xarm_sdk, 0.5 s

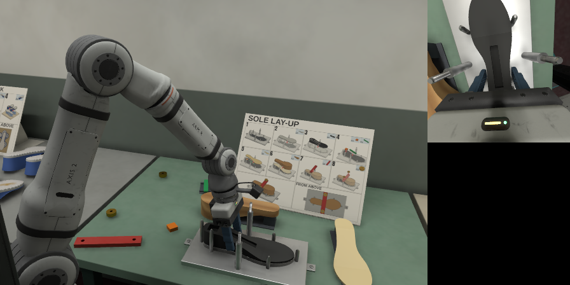R 290 -385 47, -8 -20 -98, -94 35 0, 56. Base. Camera -472 -333 631, 93 1 -38, 2 -100 2
arm.set_servo_cartesian([289.6, -385.3, 47.2, 179.8, -12.2, -110.2])
arm.set_gripper_position(431)
base.move(0.0, 0.0, 0.0)

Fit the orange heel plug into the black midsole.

arm.set_servo_cartesian([299.3, -374.0, 109.1, 182.9, -13.2, -106.6])
arm.set_gripper_position(400)
